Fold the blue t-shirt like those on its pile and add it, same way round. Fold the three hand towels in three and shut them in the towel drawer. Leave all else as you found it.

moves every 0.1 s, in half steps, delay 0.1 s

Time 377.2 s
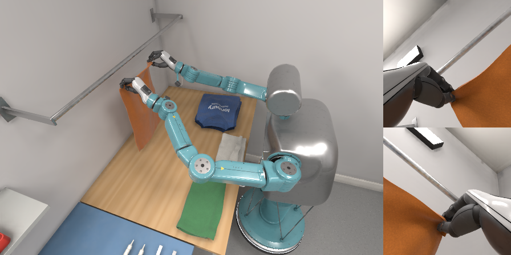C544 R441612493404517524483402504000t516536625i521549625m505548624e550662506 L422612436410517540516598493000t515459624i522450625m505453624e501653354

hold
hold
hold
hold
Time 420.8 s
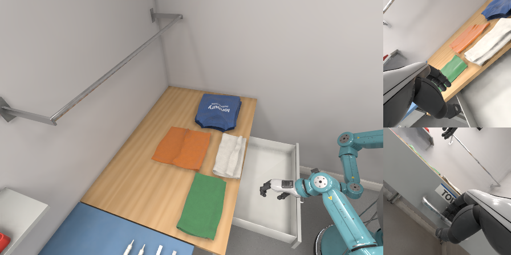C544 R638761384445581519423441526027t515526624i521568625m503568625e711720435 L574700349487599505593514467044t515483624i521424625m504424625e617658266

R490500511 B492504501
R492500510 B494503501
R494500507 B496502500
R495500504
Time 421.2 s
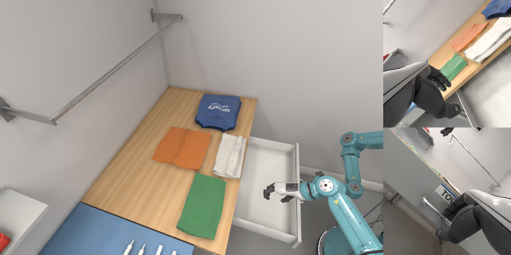C544 R638761384445581519423441526027t515526624i521568625m504568625e713719434 L576700347487599505593514467044t515483624i521424625m504424625e619658264

hold
hold
hold
hold
R505494498
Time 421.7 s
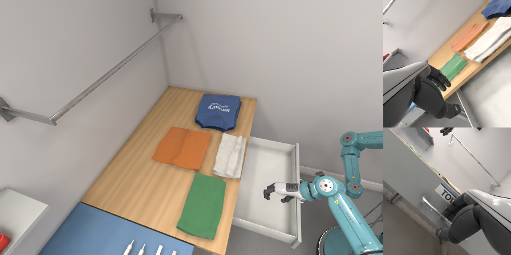C544 R638761385445581519423441526027t515526624i521568625m504568625e713719434 L576700347487599505593514467044t515483624i521424625m504424625e619658264

R512488497
R514484496
R514482496
R514480496
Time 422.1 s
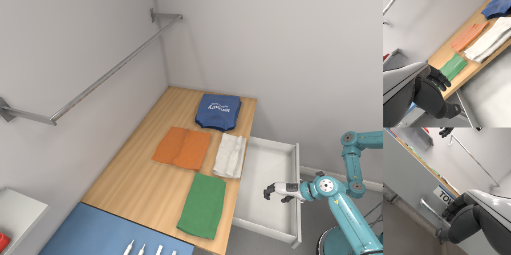C544 R640758384445581519423441526027t515526624i521568625m504568625e714719435 L576700347487599505593514467044t515483624i521424625m504424625e619658264

R512476497499500498500
R510470498499500492500
R506464499496500486500
R504458498494500483500e483484510
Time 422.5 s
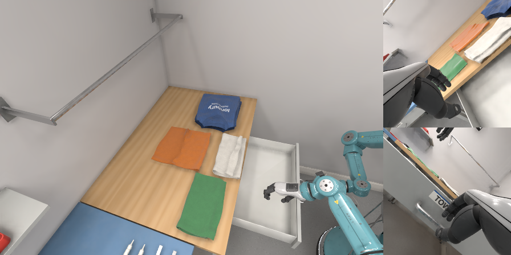C544 R643752383448583518421445527027t515526624i521568625m504568625e714717436 L576700347487599505593514467044t515483624i521424625m504424625e619658264

R504454500494500481500e476480511
R501452502493500479500
R497450503493500479500 L500502500
R485446507495500480500 L496510500
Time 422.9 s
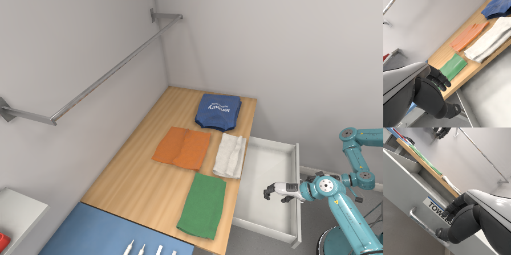C544 R644742383461591513414458529027t515526624i521568625m504568625e709713439 L576700347487599505593514467044t515483624i521424625m504424625e619658264

R474444510495500480500 L491518500
R462444513494500481500 L488524499
R456448515494498481500e457460507 L488526499
R454456519494498483500e461460507 L490522498499500498500
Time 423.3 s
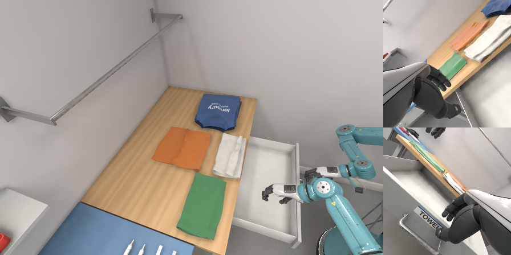C544 R639732385473596509409471531027t515526624i521568625m504568625e702709439 L575703347487599505593514467044t515483624i521424625m504424625e619660264

R454464519495498485500e469466505 L491518500498502496500
R454472519496498486500e474472501 L491518500498502495500
R449474519496500491500e476474500 L493516499498502495500
R448476521497500493500 L493514499499502494500
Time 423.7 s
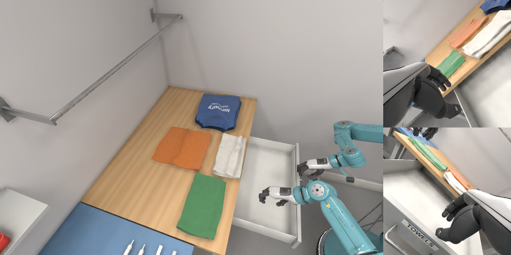C544 R628723389485599505406484530027t515526624i521568625m504568625e694700440 L573708346490599503594510466044t515483624i521424625m504424625e619662265

R446478522499498492500 L492514501499502492500
R446480522498498490500 L492512501497502493500
R444482521496498491500 L493512499498502495500
R444484521497500493500 L495512498498500495500
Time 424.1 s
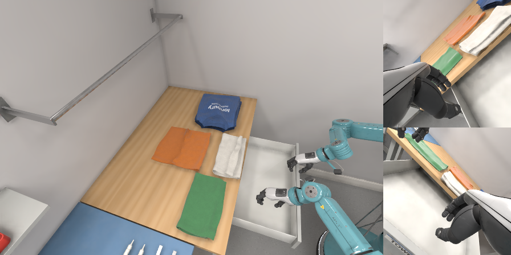C544 R618719393491600503405491530027t515526624i521568625m504568625e690696439 L571710347495600502593505465044t515483624i521424625m504424625e619663266

R445486523499500494500 L496510500498500495500
R445488523499498494500 L496508500498502495500
R446490522498498495500 L496508500498502495500
R448492521498500495500 L496508500
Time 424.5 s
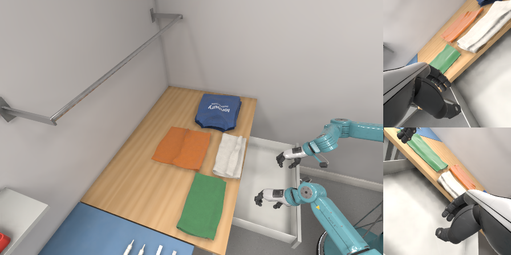C544 R605716399498600501404498529027t515526624i521568625m504568625e682691436 L570713346500600500593500464044t515483624i521424625m504424625e618664268

R450494521498500495500 L496506500498502496500
R453494517498498495500 L496504500498502496500
R455496518498500496500 L497504499500500496500
R459498516498500496500 L498504501500500496500
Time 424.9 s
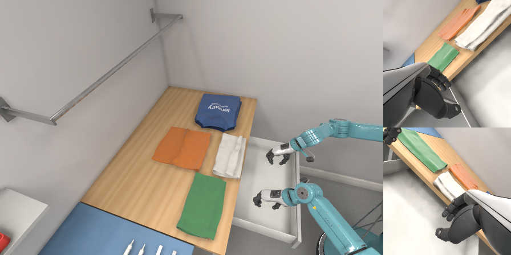C544 R594715403503600499404503528027t515526624i521568625m504568625e677687431 L569714346503600499593497463044t515483624i521424625m504424625e618664269

R465500514 L498502501498502496500
R480500509502500499500
hold
R500500500500500500500
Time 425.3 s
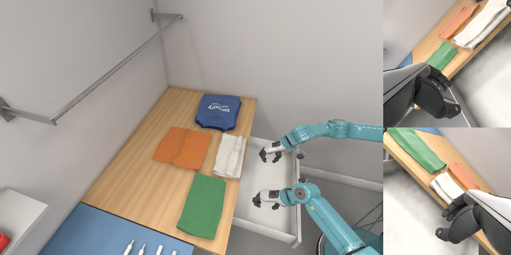C544 R589715405505600499404505528027t515526624i521568625m504568625e674685428 L569715346505600498592495462044t515483624i521424625m504424625e618664270

hold
hold
hold
B505502500
